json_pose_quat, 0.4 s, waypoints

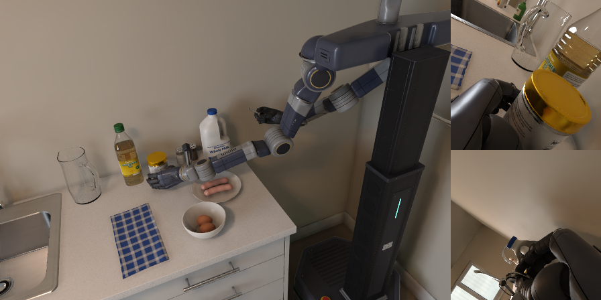R 361 299 182, -56 79 27, 83 55 12, 0, tips 16 40 123, 23 54 124, 5 46 123, -10 43 56, -22 42 51. L 342 773 52, 89 20 -41, 22 -97 1, 81, tips 15 2 124, 21 -91 125, 4 -97 125, -12 -97 122, -28 -97 106. Camera -809 856 877, 79 -26 -55, -36 -93 -8
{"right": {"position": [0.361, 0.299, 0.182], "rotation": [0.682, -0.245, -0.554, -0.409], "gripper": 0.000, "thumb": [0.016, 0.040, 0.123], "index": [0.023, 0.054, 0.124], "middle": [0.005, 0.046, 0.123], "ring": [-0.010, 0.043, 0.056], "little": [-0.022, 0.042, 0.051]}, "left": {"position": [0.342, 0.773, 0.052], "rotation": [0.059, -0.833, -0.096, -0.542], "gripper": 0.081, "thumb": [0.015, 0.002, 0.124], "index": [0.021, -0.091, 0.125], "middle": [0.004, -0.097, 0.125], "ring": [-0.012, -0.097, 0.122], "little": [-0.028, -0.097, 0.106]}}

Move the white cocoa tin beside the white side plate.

{"right": {"thumb": [0.017, 0.058, 0.115], "index": [0.021, 0.046, 0.122], "middle": [0.005, 0.035, 0.116], "little": [-0.021, 0.042, 0.051]}, "left": {"gripper": 0.058, "thumb": [0.015, -0.013, 0.125], "index": [0.021, -0.083, 0.126], "middle": [0.004, -0.089, 0.125], "ring": [-0.012, -0.084, 0.122], "little": [-0.028, -0.085, 0.109]}}
